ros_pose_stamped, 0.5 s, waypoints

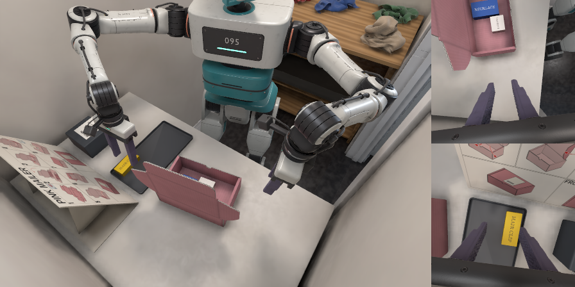R 523 -267 86, 14 -3 -99, -22 -98 0, 68. L 541 220 201, -2 -18 -98, -100 10 0, 36. Base. Camera 881 198 800, -56 -21 -80, -31 95 -3
right_pose: {position: {x: 0.5235, y: -0.2672, z: 0.0864}, orientation: {x: 0.991, y: -0.111, z: 0.070, w: 0.006}}
right_gripper: {position: 0.0681}
left_pose: {position: {x: 0.5410, y: 0.2205, z: 0.2010}, orientation: {x: 0.669, y: -0.738, z: 0.060, w: 0.066}}
left_gripper: {position: 0.0363}
base: {forward: 0.0000, left: 0.0000, turn_left: 0.000}

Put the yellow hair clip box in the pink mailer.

right_pose: {position: {x: 0.5277, y: -0.2953, z: 0.0788}, orientation: {x: 0.990, y: -0.119, z: 0.069, w: 0.007}}
left_pose: {position: {x: 0.5411, y: 0.2206, z: 0.2010}, orientation: {x: 0.669, y: -0.738, z: 0.060, w: 0.065}}
